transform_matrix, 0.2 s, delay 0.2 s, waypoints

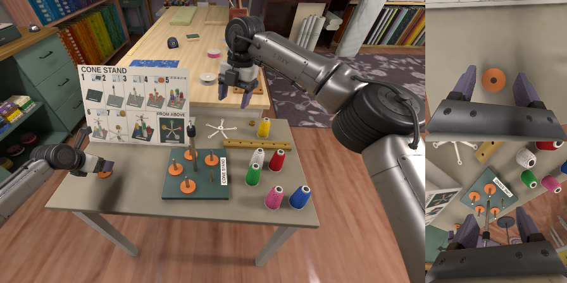R 663 -252 279, -8 12 -99, -81 -59 0, 66. L 755 214 52, 41 -33 -85, -63 -78 0, 66. Base. Head -20 47. Camera 235 -27 604, 64 -23 -73, -34 -94 0
right matrix: 0.582 -0.809 -0.083 0.663 -0.800 -0.588 0.115 -0.252 -0.142 0.000 -0.990 0.279; gripper: 0.066
left matrix: 0.661 -0.629 0.408 0.755 -0.534 -0.777 -0.333 0.214 0.527 0.002 -0.850 0.052; gripper: 0.066
base: 0.000 0.000 0.000
head: -0.350 0.819

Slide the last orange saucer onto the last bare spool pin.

right matrix: 0.574 -0.815 -0.082 0.663 -0.806 -0.580 0.118 -0.252 -0.144 -0.002 -0.990 0.280
left matrix: 0.657 -0.633 0.410 0.756 -0.539 -0.774 -0.332 0.214 0.527 -0.002 -0.850 0.041
base: 0.000 0.000 -0.001
head: -0.348 0.820
